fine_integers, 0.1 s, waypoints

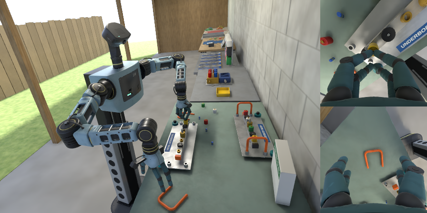R 456 -418 1020, 1 1 -100, -91 42 0, 112, tips 18 -65 131, 19 65 131, -19 65 131, -19 -65 131. L 350 187 947, 2 -1 -100, -55 -83 0, 0, tips 18 7 130, 19 -9 130, -19 -6 131, -19 6 131. Base. Camera 797 -918 1607, -44 79 -43, 89 43 -12
45637,-41752,101950,-16869,26383,55,11170,1846,-6482,13145,1857,6481,13103,-1857,6451,13111,-1857,-6471,13095,35021,18671,94731,30023,-9042,357,0,1837,678,12998,1857,-891,12998,-1857,-570,13141,-1857,593,13134,0,0,0

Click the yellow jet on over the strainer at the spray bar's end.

45966,-41573,101976,-16970,26377,11,11170,1850,-6411,13103,1857,6421,13097,-1857,6457,13070,-1857,-6480,13094,35489,19995,98714,30001,-9169,-21,0,1842,274,12893,1857,-270,12814,-1857,130,12841,-1857,-107,12834,10,24,-1
